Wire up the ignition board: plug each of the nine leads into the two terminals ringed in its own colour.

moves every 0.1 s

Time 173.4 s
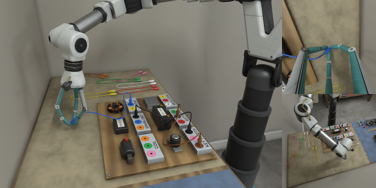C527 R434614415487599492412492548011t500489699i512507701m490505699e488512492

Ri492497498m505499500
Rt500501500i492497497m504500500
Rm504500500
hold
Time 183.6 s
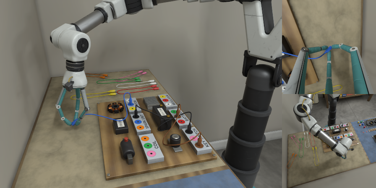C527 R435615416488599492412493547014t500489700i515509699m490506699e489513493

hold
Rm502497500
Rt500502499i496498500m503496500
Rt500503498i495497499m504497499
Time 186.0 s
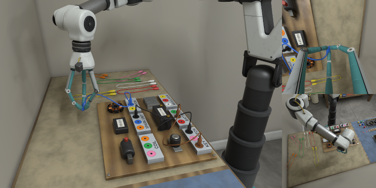C527 R447597417493600495407495535007t500490698i508505699m491505700e489504499

R564477500514471489500t500515495i481489492m520485490
R568486499516469489500t500517493i479488490m522483488
R570496500516470490500t500518493i479487490m524483488
R569502499516472492500t500515495i483489492m521485490
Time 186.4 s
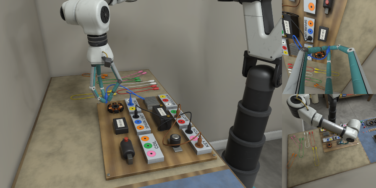C527 R468592418503599511400503502006t500490698i507505699m491504700e488501494

R564510500514477494500t500512496i487491494m517487492
R556515500511482496500
R544521501507488498500
R533522501e499508490
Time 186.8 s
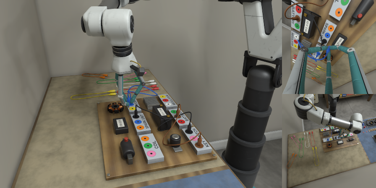C527 R487596419504597526402510480007t500490698i508505699m491504700e486502486

R523521501501498499500
R515517501
R509511500
Rt500512496i484491493m519490492
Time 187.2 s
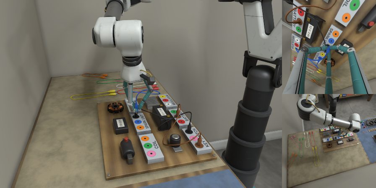C527 R493602420504596527403510478007t500490698i508505699m491504700e486505485

hold
hold
hold
hold
R503506497501500502500
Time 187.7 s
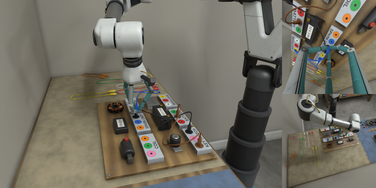C527 R493603420505596527403511478007t500490698i508505699m491505700e486505484

R505512494501501504500
R506516494
R504514496
R503512498
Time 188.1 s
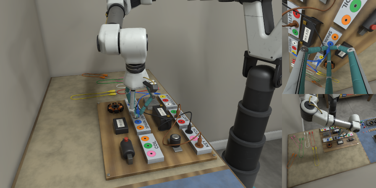C527 R494608418502596528402508479007t500490698i508505699m491505700e486507481

R502509499
R501508499
R501507500
R501505500
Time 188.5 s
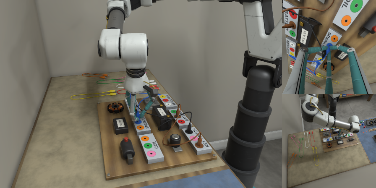C527 R494611418502596527402508479007t500490698i508505699m491505700e486509481

hold
Rt500513496i483490492m520489491
Rt500514495i480488491m522488490
Rt500516494i478487489m524486488
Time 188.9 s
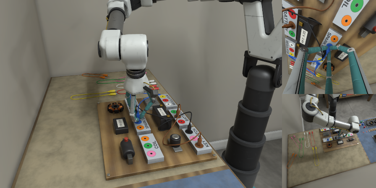C527 R494611418502596527402508479006t500490698i507505699m491505700e486509480

Rt500517493i477486488m525486487
R501502500m525486488
R501505500i477487489
R501507499
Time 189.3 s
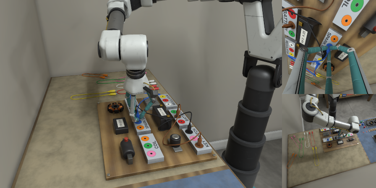C527 R494612418502596527402508479006t500490698i507504698m491505699e486509480

R501509499
R501509500
hold
hold
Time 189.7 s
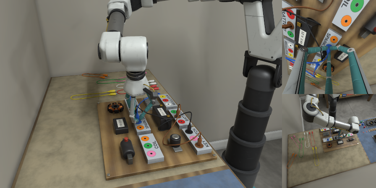C527 R494613418502596527402508479005t500491697i506505698m491505699e486510480

hold
R502507501
R502508502
hold
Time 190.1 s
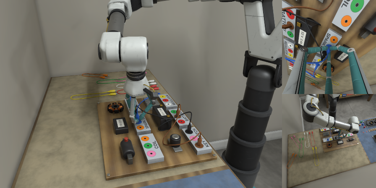C527 R494613418502596527402507479005t500491697i506505698m490504699e486510480

hold
hold
R502509503
R502510503
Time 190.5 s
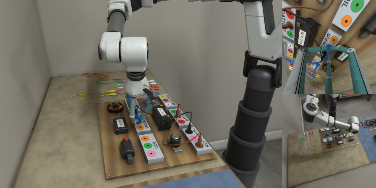C527 R494613418501596527402507479005t500491697i505505698m490504699e486510480

hold
hold
hold
hold
R501501501
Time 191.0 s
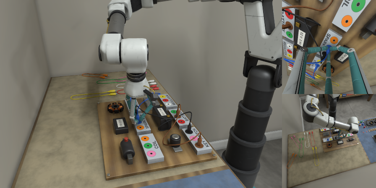C527 R494614418502596527402507479005t500491697i505506698m490503700e486511480

R501497500
R501496500
hold
Rt500514496i483488492m523489490
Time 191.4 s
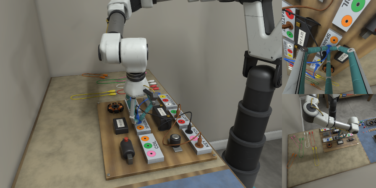C527 R494614418502596527402508479006t500490697i505505698m490504700e486510480

Rt500512496i485489493m521490491
Rt500514496i483488492m523489490
Rt500516494i480486490m526487488
Rt500495499i504503499m495503499
Rt500496498
Ri504503499
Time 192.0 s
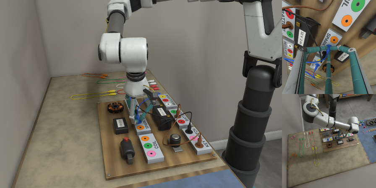C527 R494613418502596527402508479011t500487697i507507697m487505699e486510480

Rt500493500i506503500m494504500
Rt500492502i506502501m494505500
Rt500493503i505501502m496504501
hold
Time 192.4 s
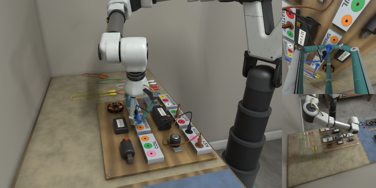C527 R494613418502596527402508479027t500479698i514510698m481510699e486510480

Ri501499501
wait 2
R501489500
R502477500
R501461500498500501500
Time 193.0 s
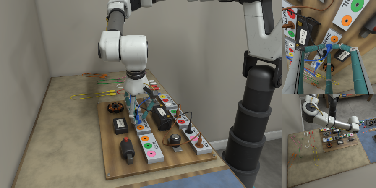C527 R494612418502596527402508479028t500478699i515509699m480511700e486509481

R502450501495500501500
R502440502492500501500
R502434502490502501500
R501434504489510502500e507472540
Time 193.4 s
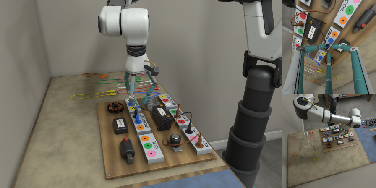C527 R494593418500598520402505479028t500478699i515509699m480511700e487501490

R501438505489520503500
R498446510489529504500
R496454514490534504500
R494463520491537504500
